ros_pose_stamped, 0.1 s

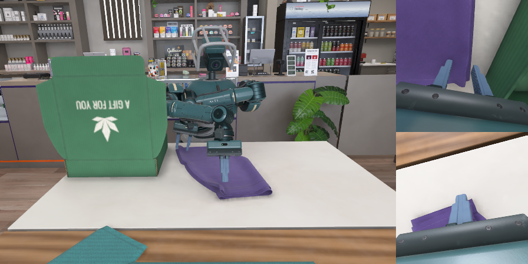R 687 -166 79, 47 -13 -87, -26 -97 0, 0. L 253 -220 36, -5 -19 -98, -26 -94 20, 40. Base. Camera 1388 -432 472, -92 24 -30, 25 97 -2
right_pose: {position: {x: 0.6866, y: -0.1664, z: 0.0791}, orientation: {x: 0.959, y: -0.128, z: 0.252, w: 0.033}}
right_gripper: {position: 0.0000}
left_pose: {position: {x: 0.2533, y: -0.2202, z: 0.0359}, orientation: {x: 0.986, y: -0.134, z: -0.014, w: 0.099}}
left_gripper: {position: 0.0397}
base: {forward: 0.0000, left: 0.0000, turn_left: 0.000}

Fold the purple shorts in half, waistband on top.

right_pose: {position: {x: 0.6866, y: -0.1663, z: 0.0791}, orientation: {x: 0.959, y: -0.128, z: 0.252, w: 0.033}}
left_pose: {position: {x: 0.2565, y: -0.2137, z: 0.0529}, orientation: {x: 0.986, y: -0.134, z: -0.014, w: 0.099}}
base: {forward: 0.0001, left: 0.0001, turn_left: 0.000}
